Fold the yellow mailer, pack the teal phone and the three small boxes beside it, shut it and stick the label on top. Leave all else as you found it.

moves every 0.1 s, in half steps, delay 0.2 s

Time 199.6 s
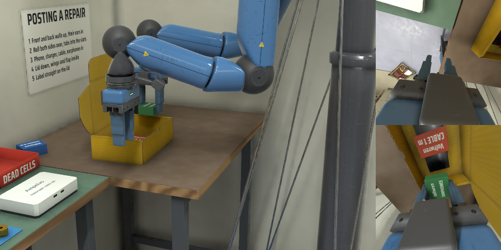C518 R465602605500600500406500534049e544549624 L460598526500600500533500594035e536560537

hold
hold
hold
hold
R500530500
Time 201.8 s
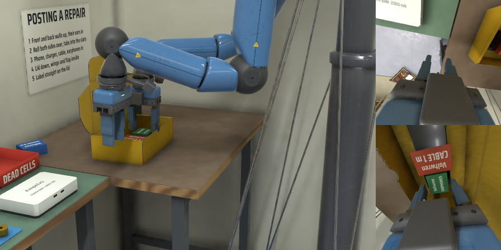C518 R465610604499600500406499533062e544549623 L445600532492600505542499591057e528559536

R545454571500498500500 L400508544509518518515
R559474587 L403508549510516516500
R561486593 L406506552512516514500
R561494594 L410506560510518514500
R561498594 L414506567510518514500
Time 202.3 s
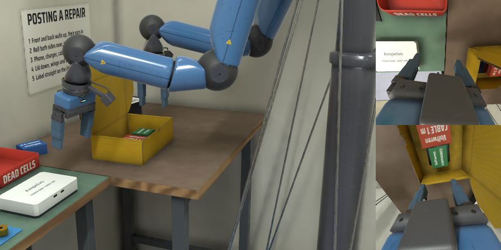C518 R475599620499600500405499532062e556555630 L421603543480597516556498583087e509556537

R561500593501502498500 L422506576510516514500
R559500587 L430504583508516513500
R538500554 L436504589508516513500
R513502519 L438502592508514513500
L440504590507514511500
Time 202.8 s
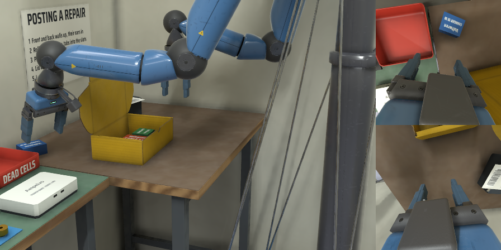C518 R491598644500600499406500533062e569558635 L399605563473592528569498573087e493549541

R498500499 L444504585506514508500
L467502552505508506500
L490498518
hold
hold
